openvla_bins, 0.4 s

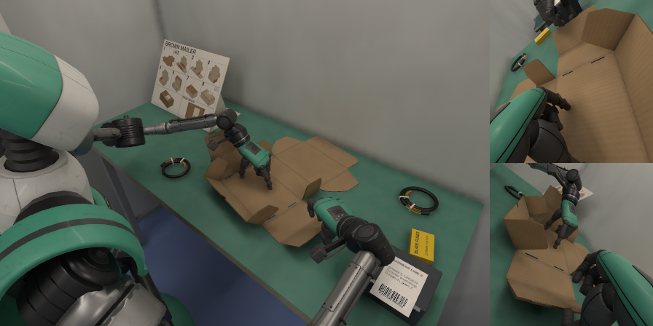R 181 157 765, -7 46 88, -31 -85 42, 25, tips 14 16 107, 17 69 108, 6 44 74, -10 40 67, -21 39 60. L 38 59 959, 7 78 63, -84 -30 46, 65, tips 15 10 123, 15 -96 126, 7 -44 74, -10 -41 66, -21 -39 59. Base. Camera 668, -5 -77 -63

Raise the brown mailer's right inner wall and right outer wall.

122 123 131 114 131 125 56 128 131 128 128 132 127 128 128 126 128 128 125 128 128 126 128 128 128 128 128 128 133 129 128 129 128 128 128 128 128 128 128 128 128 128 128 128 128 128 128
